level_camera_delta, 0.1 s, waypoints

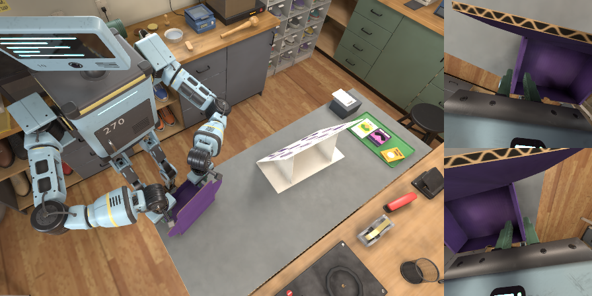R -222 1018 312, 1 100 -2, -66 -1 -76, 24. L -83 1017 467, 0 100 -1, -66 -1 -76, 24. Base. Camera 1114, 0 84 54, 100 -1 0

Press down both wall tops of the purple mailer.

R500502500500500500500 L500502500500500500500 B499500500
